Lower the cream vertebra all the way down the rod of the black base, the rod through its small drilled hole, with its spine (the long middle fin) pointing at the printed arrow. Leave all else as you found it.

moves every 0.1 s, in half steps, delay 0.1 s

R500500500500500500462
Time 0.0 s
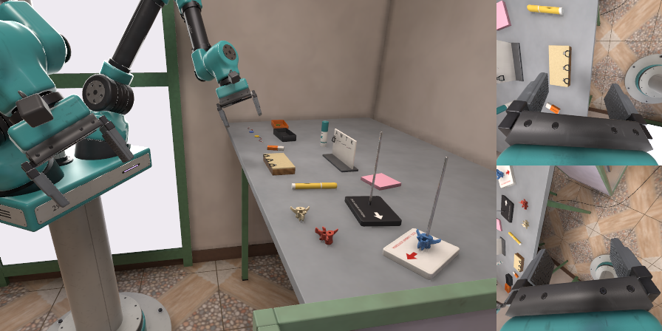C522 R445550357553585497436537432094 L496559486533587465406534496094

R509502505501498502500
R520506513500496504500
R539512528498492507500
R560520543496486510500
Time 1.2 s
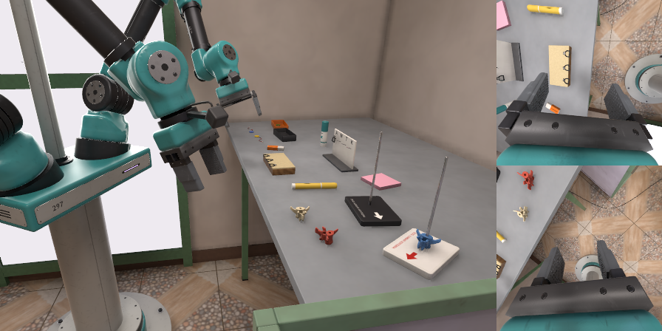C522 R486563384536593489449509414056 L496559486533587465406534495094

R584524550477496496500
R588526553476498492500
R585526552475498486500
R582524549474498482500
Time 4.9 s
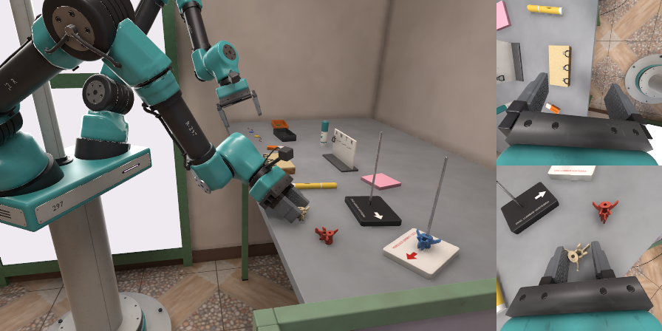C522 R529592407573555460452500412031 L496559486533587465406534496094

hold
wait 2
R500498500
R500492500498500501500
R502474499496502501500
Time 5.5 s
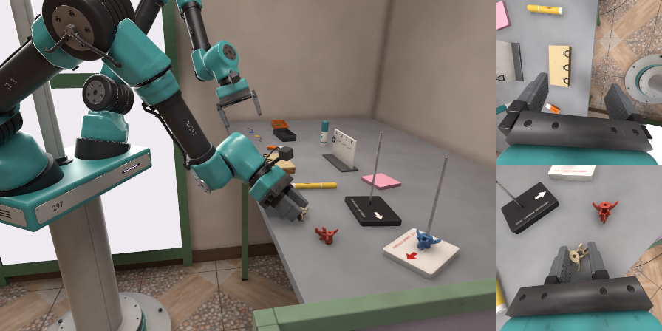C522 R529592407573555460452499412030 L496559486533587465406534496094

R504454500495502504500
R510430503493502505500
R517412504493502505500
R528398506493502503500
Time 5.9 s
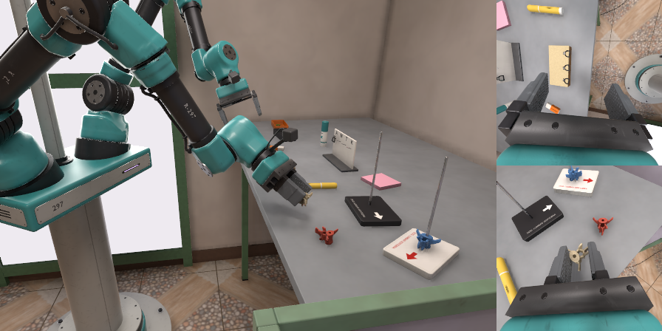C522 R531578408571555456451494413030 L496559486533587465406534496094

R537398507494502502500
R547404509496502500500
R556408510497502497500
R563412512498502494500
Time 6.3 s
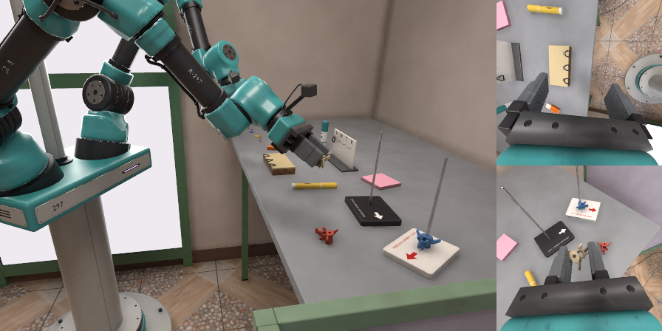C522 R541556409570554453450491414030 L496559486533587465406534496094

R568418514500500494500
R575428516502500493500
R584436516504500494500
R583458519506500498500
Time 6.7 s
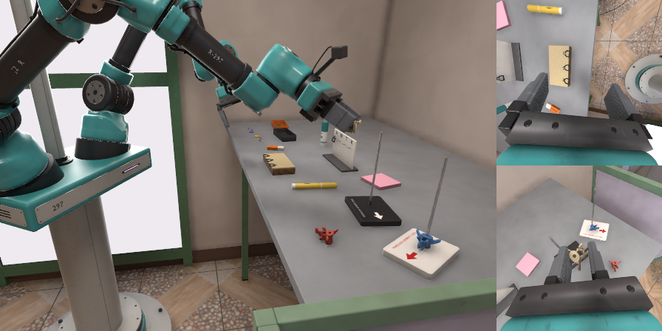C522 R558540412572552454449494414030 L496559486533587465406534496094

R580484518508498499500
R564504515
R545516510504498499500
R528516506504498500500
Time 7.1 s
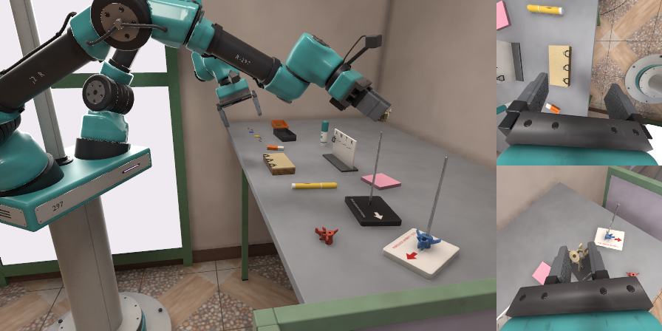C522 R572539416573554458450499413030 L496559486533587465406534496094

R518514502
R512510502
R509508501
R504506500
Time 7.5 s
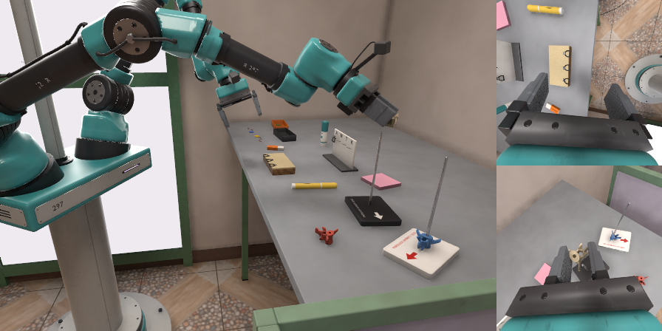C522 R575541416573554459451500413030 L496559486533587465406534496094

R503504501
R503502501
hold
hold
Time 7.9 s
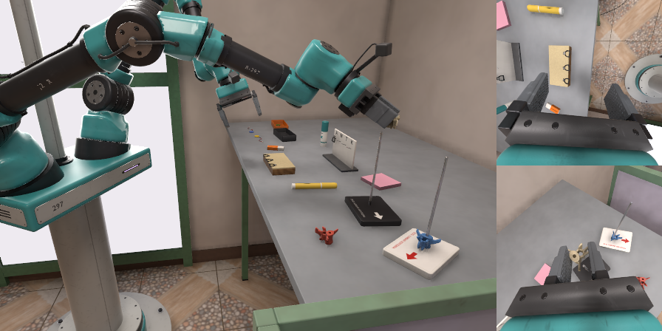C522 R576542416573554459451499413030 L496559486533587465406534496094

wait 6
R496500500502498499500
R488500498
R485500495501500497500
R484504498502500495500
